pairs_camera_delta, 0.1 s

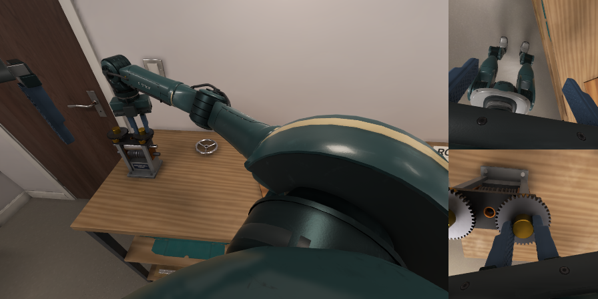R -300 -73 621, 0 74 67, 97 -16 17, 25. L -242 11 183, 0 75 66, 58 -54 61, 110. Base. Head -54 41. Camera 574, 0 -75 -66

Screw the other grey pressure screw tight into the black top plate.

R: position x=+0 y=+0 z=+0 rotation rx=+0.0 ry=+19.6 rz=+17.9 grip=-12 | L: position x=+0 y=+0 z=+0 | base forward=+0 left=+0 turn_left=+0.0
